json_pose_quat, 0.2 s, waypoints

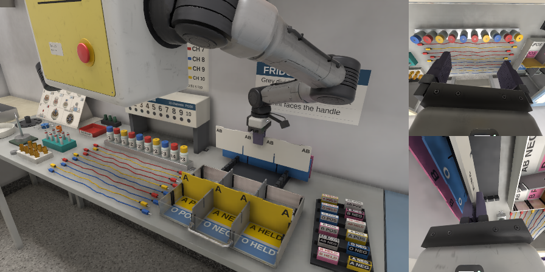R 507 -124 164, 1 -1 -100, -100 -6 -1, 4. L 393 369 310, 6 -6 -100, -6 -100 6, 94. Base. Camera -354 -528 609, 72 56 -41, 61 -79 -1
{"right": {"position": [0.507, -0.124, 0.164], "rotation": [0.000, 0.727, -0.686, 0.007], "gripper": 0.004}, "left": {"position": [0.393, 0.369, 0.310], "rotation": [0.029, 0.999, -0.030, 0.029], "gripper": 0.094}, "base": [0.000, 0.000, 0.000]}

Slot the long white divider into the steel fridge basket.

{"right": {"position": [0.457, -0.133, 0.177], "rotation": [0.006, 0.730, -0.683, 0.008], "gripper": 0.000}, "left": {"rotation": [0.028, 0.999, -0.030, 0.029]}}
